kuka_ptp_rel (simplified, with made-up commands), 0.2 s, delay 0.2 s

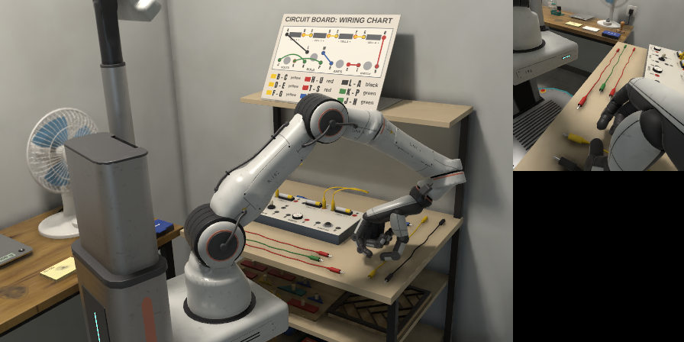R joints 17 43 82 -123 -120 99, 496 -99 778, -41 -14 -90, -34 94 0, 7, tips 24 46 154, 25 87 156, 9 62 105, -14 57 94, -30 55 84. Torso joints 380. Camera -537 -967 1519, 56 75 -34, 79 -61 -5

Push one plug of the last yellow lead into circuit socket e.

PTP_REL {A1 0.96, A2 -0.45, A3 2.42, A4 -2.06, A5 2.51, A6 -2.64}
GRIP(2.8)
SET_index({index_x -0.1, index_y -1.8, index_z -0.4})
SET_ring({ring_x 0.0, ring_y 0.5, ring_z -1.5})
SET_little({little_x -0.2, little_y 0.0, little_z -1.0})
